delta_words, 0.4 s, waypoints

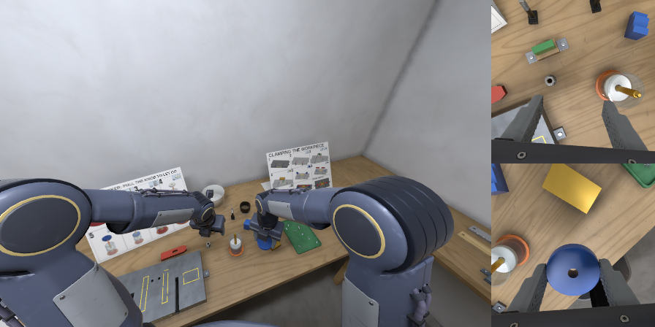R 74 606 335, 1 100 0, 91 0 -42, 57. L -127 590 366, 3 97 26, 99 0 -14, 66. Base. Camera 749, 0 58 81, 100 0 0

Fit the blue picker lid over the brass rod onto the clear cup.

R left 98 up 36 away 34 ccw 6 close 10 L left 52 down 7 near 6 tipaway 0 B500500500
